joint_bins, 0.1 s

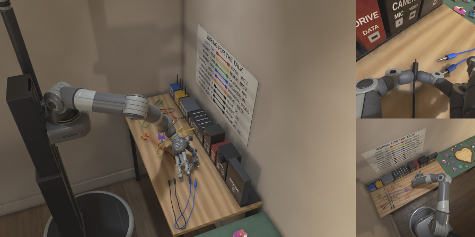R joints 42 81 41 101 69 -83 64, 653 -232 34, 39 -63 -68, -77 -63 14, 4, tips 0 -15 158, 30 106 171, 0 12 160, -30 109 170. Torso joints 924. Base. Camera 155 -1349 1382, 26 72 -64, 94 -35 -1

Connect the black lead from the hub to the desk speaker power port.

128 122 128 136 118 135 116 0 128 125 130 128 127 128 128 132 131 128 127 129 128 128 128 128
